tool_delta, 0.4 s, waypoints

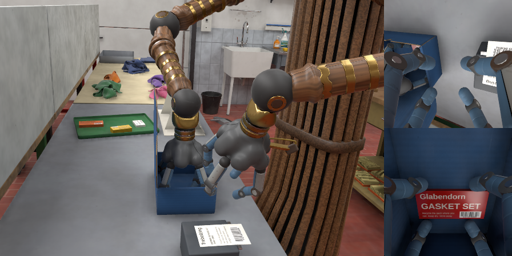R -1 537 950, 0 100 0, 80 0 -60, 95, tips 0 -57 179, 58 1 179, 0 58 179, -57 0 179. L 100 392 761, -21 89 40, 72 42 -55, 64, tips 0 42 179, 42 0 179, 0 -42 178, -42 0 179. Base. Camera 558, 2 33 95, 100 -6 0

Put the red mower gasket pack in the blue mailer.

R501499486500500500499t500500500i500498500m500500500r500500500 L500500500500500500501t500501500i500500500m500500500r500500500 B500500500
